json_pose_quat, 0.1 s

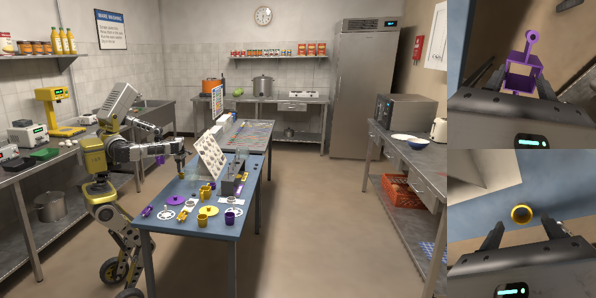R 498 54 73, 0 0 -100, -72 -69 1, 76. L 440 309 100, 0 0 -100, -86 50 0, 60. Base. Camera -286 -1768 875, 50 80 -32, 84 -54 -2
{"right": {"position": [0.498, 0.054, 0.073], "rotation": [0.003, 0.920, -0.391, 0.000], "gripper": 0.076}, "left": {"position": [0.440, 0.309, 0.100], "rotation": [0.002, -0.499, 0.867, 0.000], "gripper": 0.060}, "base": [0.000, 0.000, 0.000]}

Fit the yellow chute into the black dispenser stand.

{"right": {"position": [0.498, 0.054, 0.065]}, "left": {"gripper": 0.050}}
